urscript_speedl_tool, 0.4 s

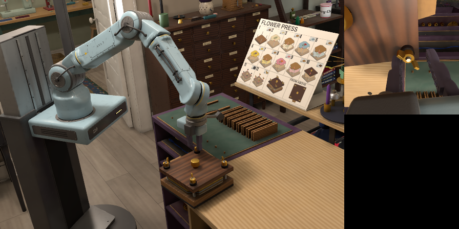R 20 687 1196, -1 100 -1, -66 0 75, 34. Base. Camera 788, -4 42 90, 100 10 0

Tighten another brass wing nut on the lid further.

speedl(in_tool([0.014, -0.022, -0.059, 0.02, 0.02, -0.29]), a=5)
rq_move(135)
set_base([0.000, 0.000, 0.000])
